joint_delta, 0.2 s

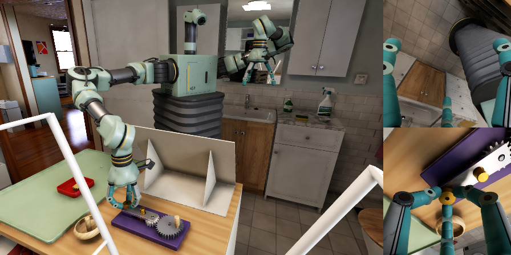R joints 88 79 -114 91 -112 75 -151, 392 -544 64, 0 0 -100, 80 -61 0, 22, tips 0 -19 146, 16 9 146, -17 10 145. L joints 119 36 -85 120 -99 119 -44, 359 134 405, 0 0 -100, 0 -100 0, 142, tips 0 82 147, 71 -41 147, -71 -41 147. Torso joints 476. Base. Camera 942 -725 526, -73 59 -34, 62 78 2

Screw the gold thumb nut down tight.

R476501530499493509846485t500509497i490494495m508496497 B500500500
